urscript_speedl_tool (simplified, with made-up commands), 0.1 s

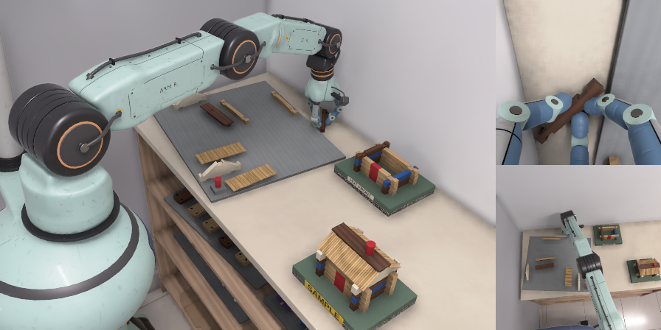R 211 813 1213, 9 99 4, -100 9 -3, 11, tips 0 -16 147, 10 9 145, -9 7 144. Base. Camera 828, 0 63 78, 100 0 0

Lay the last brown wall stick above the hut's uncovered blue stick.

speedl(in_tool([0.008, 0.006, -0.011, 0.00, 0.00, 0.00]), a=5)
rq_move(255)
set_thumb([0.000, 0.000, 0.000])
set_index([0.000, 0.000, 0.000])
set_middle([0.000, 0.000, 0.000])
set_base([0.000, 0.000, 0.00])
